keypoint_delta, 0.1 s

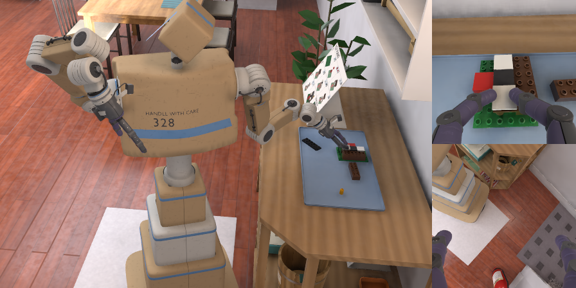R -221 772 1138, 40 92 7, 57 -18 -80, 126, tips 0 -74 146, 0 74 147. L 594 1218 1788, 77 64 -6, -7 0 -100, 14, tips 0 14 146, 0 -17 147. Base. Camera 2058, 1 57 82, 100 -2 0

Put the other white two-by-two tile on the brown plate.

R501500500499500500499500501 L501499500499502514497502485t500482492i500526488
